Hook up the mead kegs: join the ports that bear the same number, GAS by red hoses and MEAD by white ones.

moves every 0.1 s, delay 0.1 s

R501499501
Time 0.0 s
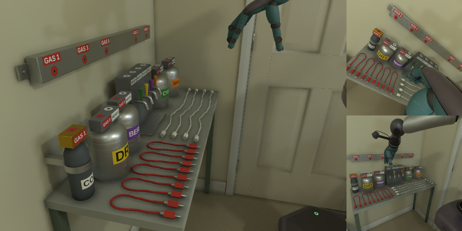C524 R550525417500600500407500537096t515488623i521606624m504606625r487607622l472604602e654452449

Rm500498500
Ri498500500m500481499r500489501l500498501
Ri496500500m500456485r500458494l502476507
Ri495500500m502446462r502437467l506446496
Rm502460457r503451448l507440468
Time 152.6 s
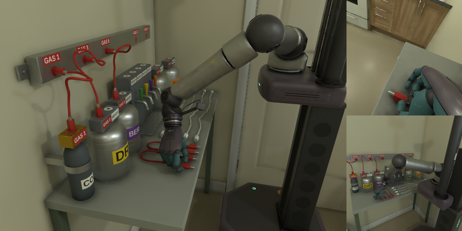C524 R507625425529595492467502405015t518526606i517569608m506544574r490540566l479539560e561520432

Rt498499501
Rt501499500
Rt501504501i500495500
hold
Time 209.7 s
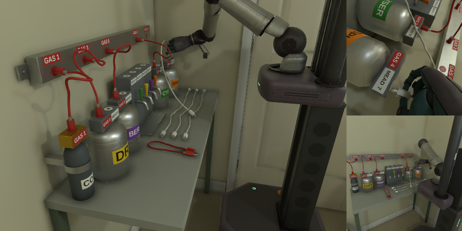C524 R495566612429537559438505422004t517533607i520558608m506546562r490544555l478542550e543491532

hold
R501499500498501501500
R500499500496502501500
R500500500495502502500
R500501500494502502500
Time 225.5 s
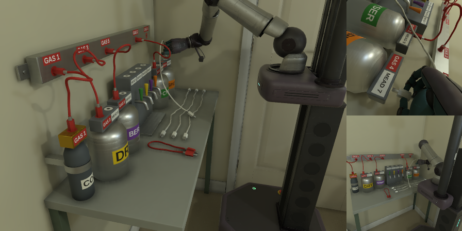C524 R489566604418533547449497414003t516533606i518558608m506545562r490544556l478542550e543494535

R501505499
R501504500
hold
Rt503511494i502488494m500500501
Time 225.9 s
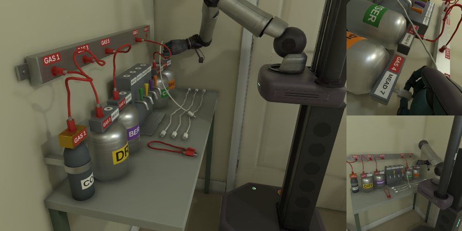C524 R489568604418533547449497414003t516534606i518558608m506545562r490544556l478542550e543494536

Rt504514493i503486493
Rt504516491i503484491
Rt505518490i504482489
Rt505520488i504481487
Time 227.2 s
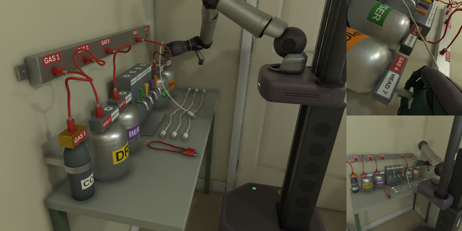C524 R489569604417527548450499413002t516535605i518558607m506545563r490544556l478542550e542496536

R505512505
R504512505
hold
hold
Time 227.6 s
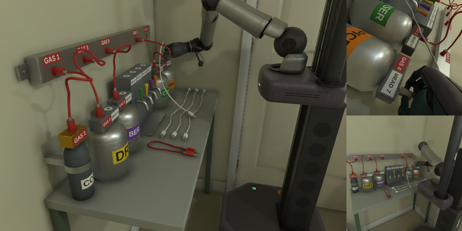C524 R489570604416525548451499413000t516538604i518561608m506545563r490544556l478542550e541498537

Rt505522484i507471479
R505510505501501499500
hold
hold
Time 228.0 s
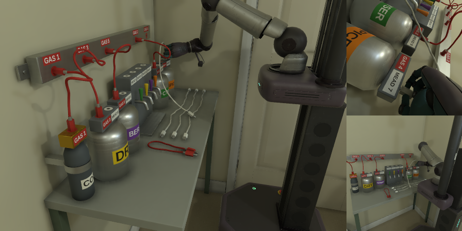C524 R489570605416525548450499413000t516540603i518563608m506545563r490544556l478542550e541498538

hold
R505511504
R505512504
R505514504
R505515505
hold
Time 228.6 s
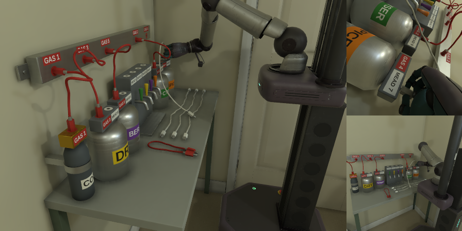C524 R489570605416525548450499413000t515540603i518563608m506545563r490544556l478542550e541499538

R505514505t506520487
hold
hold
R503508502
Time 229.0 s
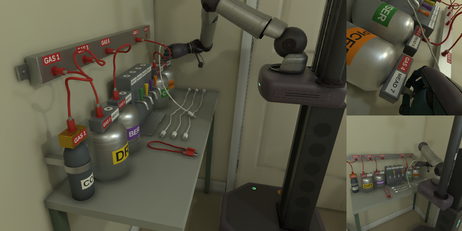C524 R489571605416525548450499413000t515540602i517563609m506545563r490544556l478542550e541499538

R502506500t505517490i506471481
R502505499t505513493i506475485m500500499r500500499l500501500
R502503498t504509496i504478489m500500498l500501499
R502503499t503505498i503483491
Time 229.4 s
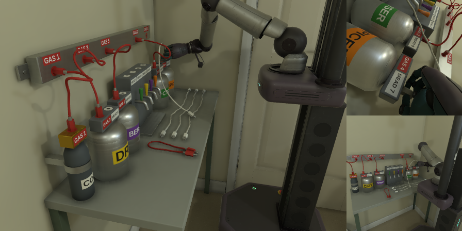C524 R488571604416525548450499413000t515539603i517563609m506545562r490544555l477542550e541499537

R503502500t503501500i503487494
Rt502501500i502489495m500500501
R503501502t502500501i502490496l501500501
R503500503i501491496r500500501
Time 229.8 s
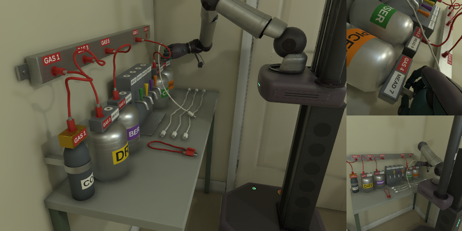C524 R488571603416526548450500413002t516537604i518563610m506545561r490544555l477542550e541498536

R503499503t501500501m500500501l501499501
Ri502492497m500499502r500499502l501499502
Rm500499503
Rr500499502l501499502
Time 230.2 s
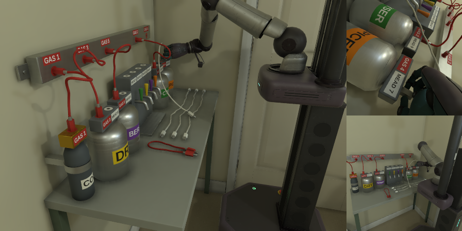C524 R488571603416526548450500413003t517536605i518563610m506545563r490543557l478541551e541497536

R503501503i501492497m500500502
Rt500499500m500500502r500499502l500499502
hold
hold
Rt500502499i501492496m500500502r500500501l501500501
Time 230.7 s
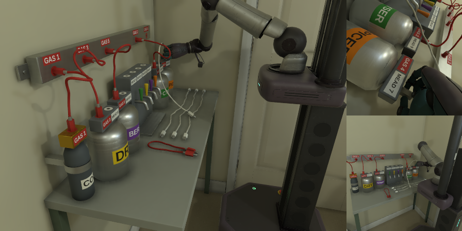C524 R488571603416526548450500413003t517535605i518562610m506544566r490542559l478540554e541497536

Rt500507497i502488494m500500501
R502501503t501512494i503483490m500500499r500500499l501501499
Rt502513493i504481489m500500498r500501497l500501498
Rt501512494m500500497
R503503503r500501498l500501498
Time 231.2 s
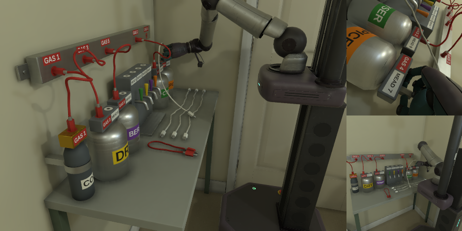C524 R488570602416526548450499413001t518537603i521562610m506544565r490542558l478541553e541497536

Rr500501498
Rm500500499
R503498503
R503497503
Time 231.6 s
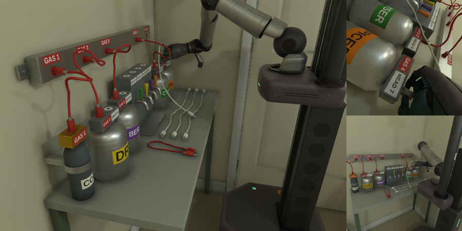C524 R488571602416526548450500413001t516538604i518562610m506545563r490543556l478542551e541497536

R503496504
R503495505
R504495506
R505495508
R505495509
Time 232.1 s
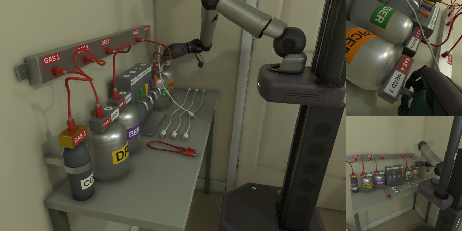C524 R488571603416526548450500413001t517538604i518562610m506545563r490543556l478542551e541497536

R506495511
R506495511
R506496511
R506496511
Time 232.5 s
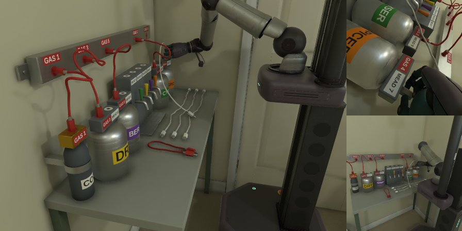C524 R489570605416526548450500413001t517537604i518562610m506545563r490543556l478542551e542498537

R506496510
R505496508
hold
hold
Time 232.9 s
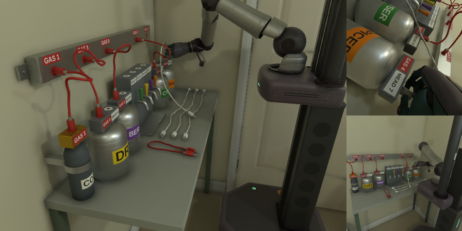C524 R491570607416526548450500413001t517537604i518562610m506545563r490543556l478542551e542498539

hold
hold
hold
hold
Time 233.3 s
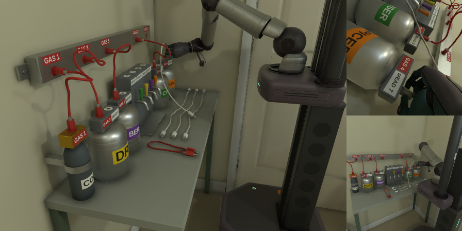C524 R491570607416526548450500413001t517537604i518562610m506545563r490543556l478542551e542498539

hold
hold
hold
hold
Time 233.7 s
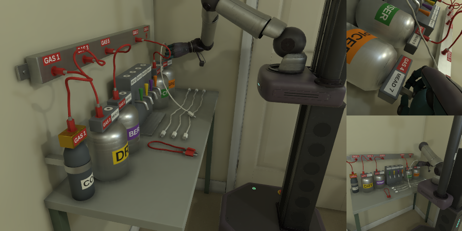C524 R491571607416526549450500414001t517538604i518562610m506545563r490543556l478542551e542499539

hold
R503495502
hold
hold
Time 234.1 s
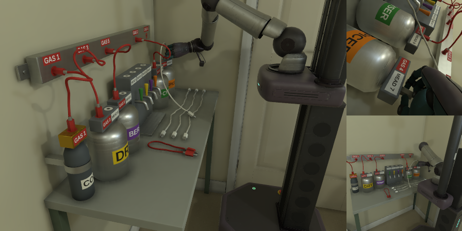C524 R491571608417526549450500414000t517538603i518562611m506545563r490543556l478542551e542499539

R502495502
R502495504500502501500t500511495i504481488
R502495506500503501500
R502495507500505500500
R501495509500505500500
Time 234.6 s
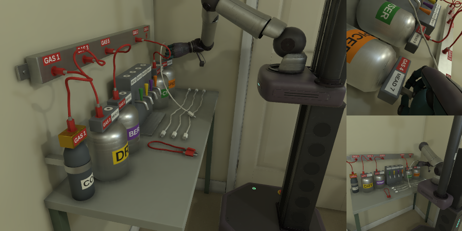C524 R491571609417526550448500414000t517538603i517562610m506545563r490543556l478542551e542499539

R501494509500505500500
R501495510500505501500
R501495510500506501500
R500495510500506501500
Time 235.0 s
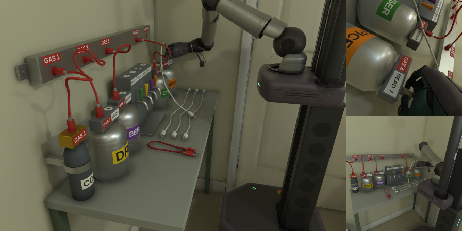C524 R491571611420526554444500417001t517537604i518561609m506545563r490543556l478542551e542498539

R500495509500506500500
R500495508
R500495507500503500500
hold
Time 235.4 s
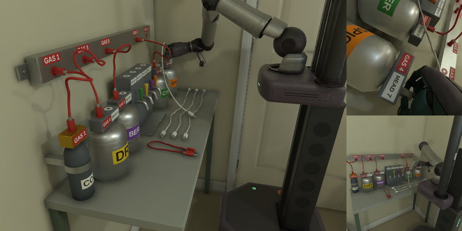C524 R491571613423526558440500420002t516536605i518560608m506545563r490543556l478542551e542498539

Rt500513492i503484491
hold
hold
hold
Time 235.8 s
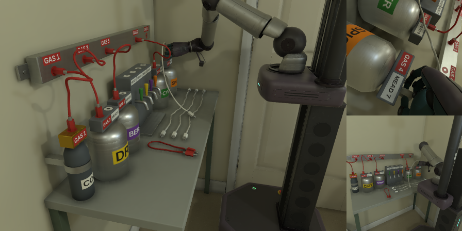C524 R491571614424526559439500421002t516536604i520560608m506545563r490543556l478542551e542498539

Rt500511494i500488494
R501497501t500504498i500496498
R501497500t500499500i500501500
R501498500t500497501i501503500
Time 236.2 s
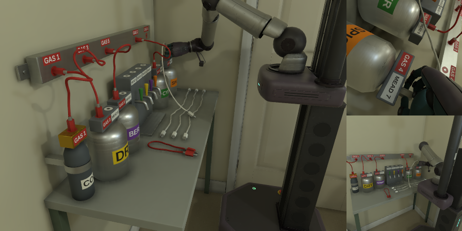C524 R491571614424526559439500421003t516535604i520561609m506545563r490543556l478542551e542498539

R501498498t499495502i500504500
R504499496t500491502i499507499m500499505r500498503l501498502
R510498490t501494501i498505499m500500506r500499503l501497503
R517496483499500499500i498502499m500500506r500498506l500498506
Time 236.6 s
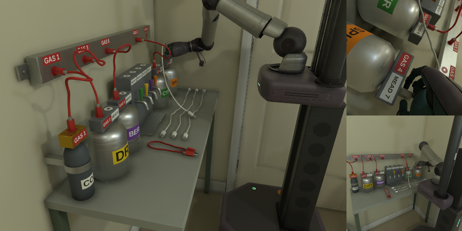C524 R492570613424526559439500421013t516528607i520567608m506544566r490542558l479540552e542497538

R522495471497499498500m500500506r500499504
R524494458493497495500i499499500m500499505
R523495446489495492500r500500502l501500502
R521496436485493490500r500500502e506472466
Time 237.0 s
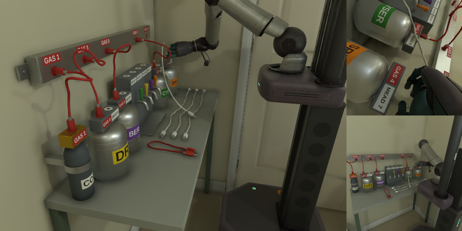C524 R498569604424530557440498420014t517526606i518568608m506543573r490541563l478539557e543493535

R519497431483492488500r500500502l500500502
R518498429482492488500r500500502l500500501
R518498428482492488500
R518498428482492487500r500499501
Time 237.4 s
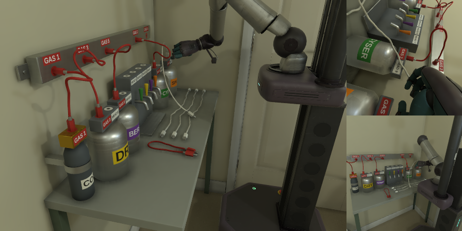C524 R503569583424548544445491417014t517526606i517568608m506543574r490541565l479539559e545484524

R518498427481491487500
R518498427481491487500e516477467
R517499428481492487500
R516500428482492487500
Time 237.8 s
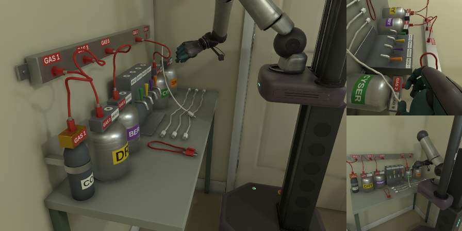C524 R508569560428564527451481415014t517526606i517568608m506543574r490540566l479539559e550475514

R513504428484493486500
R510509429486494484500
R506514429488496482500e516488463
R502518429490497481500e514492462
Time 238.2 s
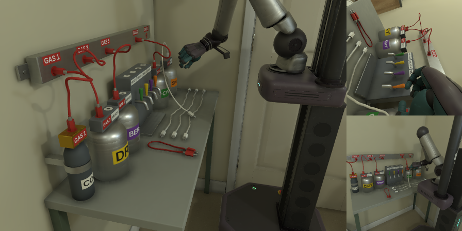C524 R511571537438578510453473416014t517526606i517568608m506543574r490540566l479539559e556470504

R501521429491498480500e512495462
R500522430492498480500e511497464
R500522430492498480500
R500523430492498480500
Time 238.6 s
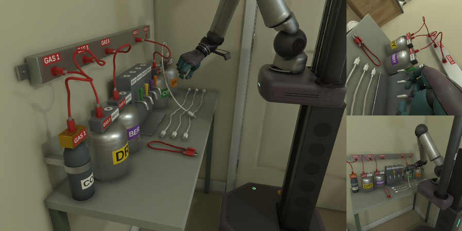C524 R511578515455589500450475417014t517526606i517568608m506543574r490540566l479539559e559467492

R499522430492499480500
R499523430492498480500
R499525431493497480500e497512470
R499529433495495480500e491518469
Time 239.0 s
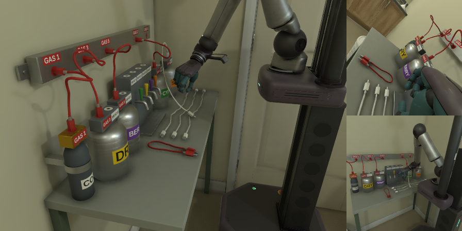C524 R511586493475597491446479418014t517526606i517568608m506543574r490540566l479539559e561468483

R499534435497493480500e486524468
R498537436499491480500e483528469
R498540437499490480500e481533469
R498541439500489481500e480537470
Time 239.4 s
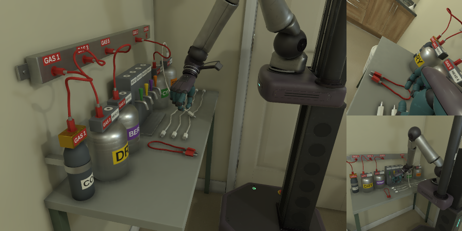C524 R510597472498599487449487415014t517526606i517568608m506543574r490540566l479539559e557474473

R498541440500489481500e479541470
R498539443500489482500
R499533452500491485500
R500525462500493489500
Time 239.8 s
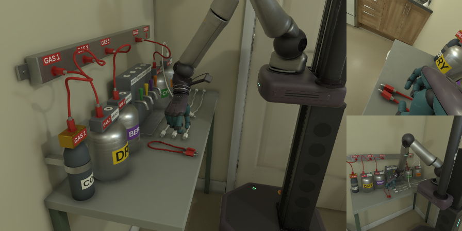C524 R509609454520597487458497409014t517526606i517568608m506543574r490540566l479539559e551486464

R500515477500496493500
hold
hold
hold
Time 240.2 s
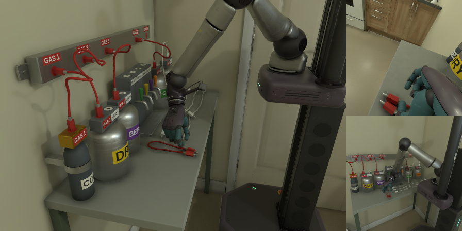C524 R509614446528595489462500408014t517526606i517568608m506543574r490540566l479539559e548493460

hold
hold
hold
hold
R501499502
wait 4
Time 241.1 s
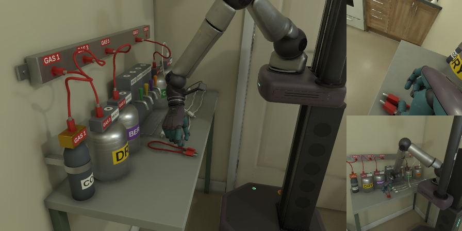C524 R509614446528595488462500408014t517526606i517568608m506543574r490540566l479539559e548494460

R503505499504500498500t500499500i500501500
R506512497509499497500
R508519495513499495500
R509521494515500494500
R507520495513501495500
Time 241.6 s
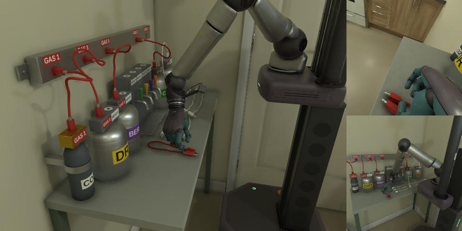C524 R511617446531595495463507408015t517526606i517568608m506543574r490540566l479539559e548495457

R505517495509502497500
R502513495505503498500
R499509494502505500500
R496505492501508500500
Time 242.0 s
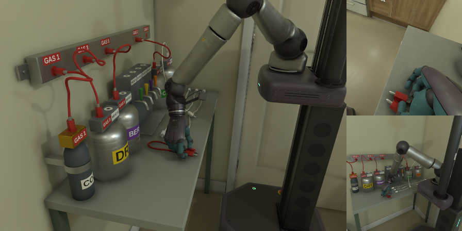C524 R512623444536593505462520410015t517526606i517568608m506543574r490540566l479539559e550500452

R495503490500511500500
R494503488500512500500
R493502488499513501500t500499501
R493501489497512502500
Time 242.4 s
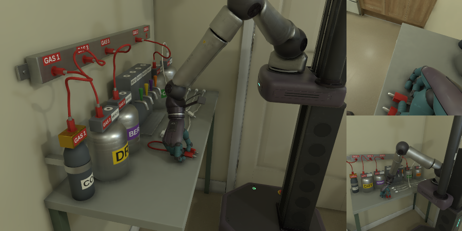C524 R510625441537593503453521414015t517526606i517568608m506543574r490540566l479539559e550500450

R494501490494511504500
R496502493490508507500
R497503495487506509500
R498503497488504509500
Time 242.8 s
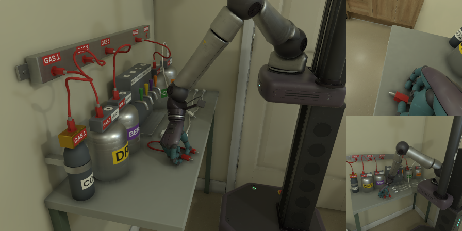C524 R508625438534594494443515419016t517525607i517568608m506543574r490540566l479539559e550500451

R499503499490503507500
hold
hold
R501501501498500501500
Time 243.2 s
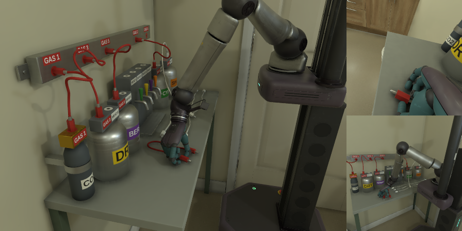C524 R507626436525595482439501421016t517525607i517568608m506543574r490540566l479539559e547501455

hold
hold
hold
Rt500505500i500495500
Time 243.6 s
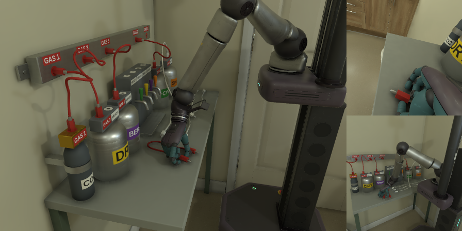C524 R507626436524595481439500421016t518525606i517568608m506543574r490540566l479539559e546501455

hold
Ri501495500
Ri501495500
Ri501495500
